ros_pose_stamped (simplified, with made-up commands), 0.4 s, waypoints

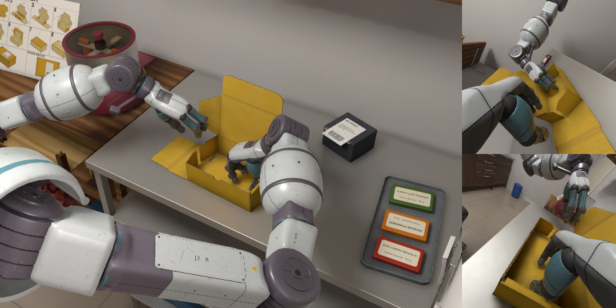R 706 -148 23, -1 2 -100, -5 100 2, 23, tips 21 28 153, 22 88 155, 8 55 93. L 709 57 115, 40 -15 -90, -16 96 -23, 44, tips 21 -25 153, 29 -90 155, 6 -90 154. Base. Camera -144 -808 1085, 58 48 -66, 63 -78 -2
right_pose: {position: {x: 0.7057, y: -0.1481, z: 0.0233}, orientation: {x: 0.024, y: -1.000, z: -0.009, w: 0.003}}
right_gripper: {position: 0.0231}
right_thumb: {thumb_x: 0.0210, thumb_y: 0.0280, thumb_z: 0.1527}
right_index: {index_x: 0.0223, index_y: 0.0884, index_z: 0.1546}
right_middle: {middle_x: 0.0084, middle_y: 0.0545, middle_z: 0.0932}
left_pose: {position: {x: 0.7091, y: 0.0568, z: 0.1147}, orientation: {x: -0.100, y: 0.971, z: -0.096, w: 0.197}}
left_gripper: {position: 0.0441}
left_thumb: {thumb_x: 0.0211, thumb_y: -0.0255, thumb_z: 0.1534}
left_index: {index_x: 0.0294, index_y: -0.0898, index_z: 0.1546}
left_middle: {middle_x: 0.0062, middle_y: -0.0900, middle_z: 0.1544}
base: {forward: 0.0000, left: 0.0000, turn_left: 0.000}

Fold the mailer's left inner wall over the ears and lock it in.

right_pose: {position: {x: 0.7052, y: -0.1482, z: -0.0020}, orientation: {x: 0.021, y: -1.000, z: -0.018, w: 0.004}}
right_gripper: {position: 0.0204}
right_thumb: {thumb_x: 0.0211, thumb_y: 0.0312, thumb_z: 0.1525}
right_index: {index_x: 0.0224, index_y: 0.0838, index_z: 0.1544}
right_middle: {middle_x: 0.0084, middle_y: 0.0545, middle_z: 0.0912}
left_pose: {position: {x: 0.7119, y: 0.0578, z: 0.1102}, orientation: {x: -0.099, y: 0.970, z: -0.098, w: 0.201}}
left_gripper: {position: 0.0437}
left_thumb: {thumb_x: 0.0214, thumb_y: -0.0254, thumb_z: 0.1529}
left_index: {index_x: 0.0297, index_y: -0.0896, index_z: 0.1548}
left_middle: {middle_x: 0.0062, middle_y: -0.0897, middle_z: 0.1541}
base: {forward: 0.0000, left: -0.0001, turn_left: -0.001}
